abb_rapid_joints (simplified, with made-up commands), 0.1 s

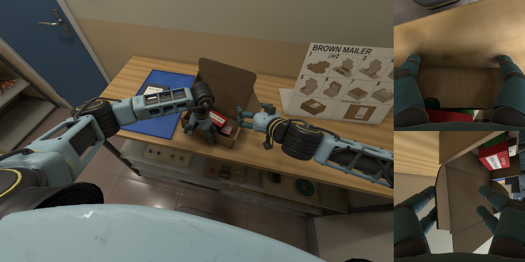R joints 75 59 -97 131 14 -45 -17, 501 -84 1013, 75 44 -50, -50 86 0, 60, tips 18 -40 131, 19 37 131, -19 37 131, -19 -37 131. L joints 58 27 -75 93 -117 92 137, 451 82 873, -2 0 -100, 25 97 0, 112, tips 18 66 131, 19 -66 131, -19 -67 130, -19 68 130. Torso joints 741. Base. Head 14 57. Camera 116 15 1428, 53 13 -84, 24 -97 0
T_ROB_R: MoveAbsJ [74.9,59.3,-96.9,131.0,13.9,-45.4,-17.4], v10, fine, tool0;
T_ROB_R: g_MoveTo 59.9;
T_ROB_R: Set_thumb [18.5,-39.5,131.3];
T_ROB_R: Set_index [18.6,36.6,131.1];
T_ROB_R: Set_middle [-18.6,36.9,131.1];
T_ROB_R: Set_ring [-18.6,-37.1,131.2];
T_ROB_L: MoveAbsJ [58.2,27.4,-74.6,93.1,-116.6,91.7,137.3], v10, fine, tool0;
T_ROB_L: g_MoveTo 111.7;
T_ROB_L: Set_thumb [18.4,66.0,131.3];
T_ROB_L: Set_index [18.6,-65.9,131.2];
T_ROB_L: Set_middle [-18.6,-67.1,130.5];
T_ROB_L: Set_ring [-18.6,68.0,129.7];
Set_torso [741.4];
Set_base [0.0,0.0,0.0];
Set_head [13.7,57.3];

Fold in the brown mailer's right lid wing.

T_ROB_R: MoveAbsJ [74.1,53.6,-96.1,131.0,13.2,-50.9,-15.7], v300, fine, tool0;
T_ROB_R: g_MoveTo 56.5;
T_ROB_R: Set_thumb [18.5,-36.0,131.2];
T_ROB_R: Set_index [18.6,36.9,131.1];
T_ROB_R: Set_middle [-18.6,36.6,131.1];
T_ROB_R: Set_ring [-18.6,-37.2,130.7];
T_ROB_L: MoveAbsJ [57.7,26.2,-75.4,90.4,-116.5,91.6,136.3], v150, fine, tool0;
T_ROB_L: Set_thumb [18.4,65.9,131.3];
T_ROB_L: Set_index [18.6,-65.8,131.3];
T_ROB_L: Set_middle [-18.6,-64.9,131.6];
T_ROB_L: Set_ring [-18.6,63.1,131.9];
Set_torso [740.2];
Set_base [0.2,-0.2,0.0];
